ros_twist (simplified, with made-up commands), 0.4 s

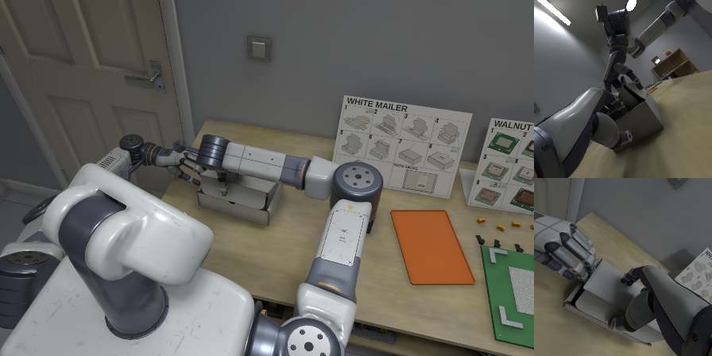R 563 52 99, -1 1 -100, 99 -11 -1, 75, tips 15 5 125, 23 93 125, 6 96 124, -10 40 66, -22 39 59. L 585 153 58, -3 -78 -63, 4 63 -78, 31, tips 15 -24 124, 21 -70 125, 4 -70 125, -13 -70 122, -27 -72 109. Base. Camera -141 -211 894, 67 15 -72, 24 -97 2

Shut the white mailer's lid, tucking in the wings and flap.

right_twist: {linear: {x: -0.001, y: 0.001, z: -0.001}, angular: {x: 0.00, y: 0.04, z: 0.01}}
right_gripper: {position: 0.059}
right_thumb: {thumb_x: 0.001, thumb_y: 0.012, thumb_z: 0.000}
right_index: {index_x: 0.001, index_y: -0.006, index_z: 0.000}
right_middle: {middle_x: -0.002, middle_y: -0.009, middle_z: 0.001}
right_ring: {ring_x: 0.000, ring_y: 0.000, ring_z: -0.011}
right_little: {little_x: 0.001, little_y: 0.000, little_z: -0.011}
left_twist: {linear: {x: 0.000, y: 0.000, z: 0.000}, angular: {x: 0.00, y: 0.00, z: 0.00}}
left_gripper: {position: 0.015}
left_thumb: {thumb_x: 0.000, thumb_y: 0.000, thumb_z: 0.000}
left_index: {index_x: 0.000, index_y: 0.000, index_z: 0.000}
left_middle: {middle_x: 0.000, middle_y: 0.000, middle_z: 0.000}
left_ring: {ring_x: 0.000, ring_y: 0.000, ring_z: 0.000}
left_little: {little_x: 0.000, little_y: 0.000, little_z: 0.000}
cmd_vel: {linear: {x: 0.000, y: 0.000}, angular: {z: 0.000}}
